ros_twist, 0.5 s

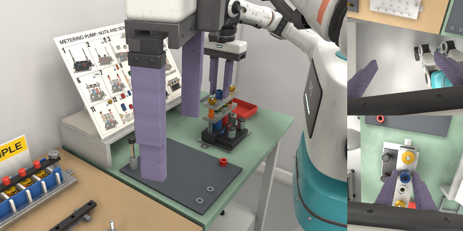R 368 -267 169, 0 0 -100, 95 -32 0, 33. L 330 320 366, 0 0 -100, 0 -100 0, 128. Base. Camera 240 609 549, 27 -84 -47, -95 -31 0

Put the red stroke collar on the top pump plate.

right_twist: {linear: {x: -0.031, y: 0.087, z: 0.056}, angular: {x: 0.00, y: 0.00, z: 0.00}}
right_gripper: {position: 0.033}
left_twist: {linear: {x: 0.000, y: 0.000, z: 0.000}, angular: {x: 0.00, y: 0.00, z: 0.00}}
left_gripper: {position: 0.128}
cmd_vel: {linear: {x: 0.000, y: 0.000}, angular: {z: 0.000}}
